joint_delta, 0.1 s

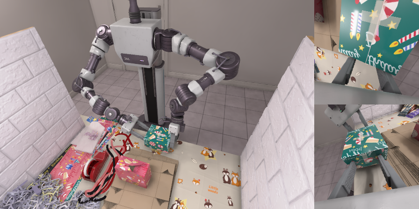R joints 47 17 -78 88 -29 -1 -136, 441 186 63, 3 90 -44, 100 -3 0, 60. L joints 83 67 -111 118 -51 -29 41, 451 345 55, 34 -1 -94, -94 4 -34, 50. Torso joints 666. Camera 953 473 789, -70 -29 -66, -34 94 -5

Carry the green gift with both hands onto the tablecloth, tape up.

R492421495449532456498501 L501551503447540560384500
